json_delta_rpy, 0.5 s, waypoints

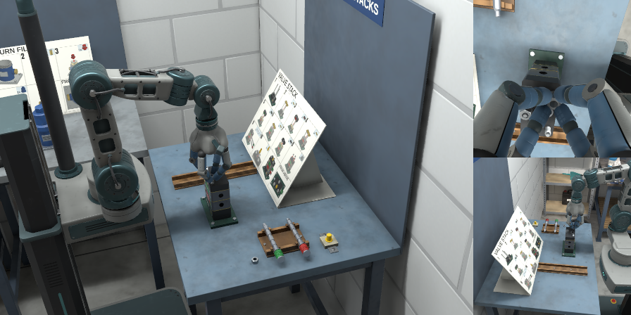R 330 -170 167, 0 0 -100, -74 67 0, 12, tips 0 -14 157, 17 0 156, 0 17 157, -16 0 157. Base. Camera 3 -1466 1080, 25 80 -54, 94 -33 -5

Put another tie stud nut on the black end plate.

{"arm": {"position": {"x": 0.0, "y": -0.1, "z": -8.5}, "rotation": {"roll": -0.1, "pitch": -0.2, "yaw": -1.0}, "grip": 0.00, "thumb": {"thumb_x": 0.0, "thumb_y": 7.2, "thumb_z": -3.4}, "index": {"index_x": -15.0, "index_y": 3.0, "index_z": -8.0}, "middle": {"middle_x": 0.0, "middle_y": -17.1, "middle_z": -9.1}, "ring": {"ring_x": 15.5, "ring_y": 3.0, "ring_z": -8.2}}, "base": {"forward": 0.1, "left": 0.0, "turn_left": 0.0}}
